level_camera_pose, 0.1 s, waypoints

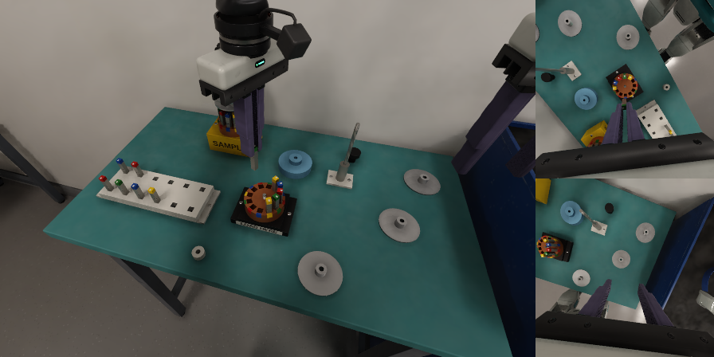R 295 234 233, 0 100 0, 100 0 -8, 60. L -29 293 335, 0 100 0, -65 -1 -76, 9. Base. Head 5 49. Camera 462, 0 75 66, 100 0 0
R574559308500600500600500492060 L493573334500600500435499424009 B500500500 E500500

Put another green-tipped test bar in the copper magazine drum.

R573558308500600500600500492060 L499578335500600500469500405000 E502500
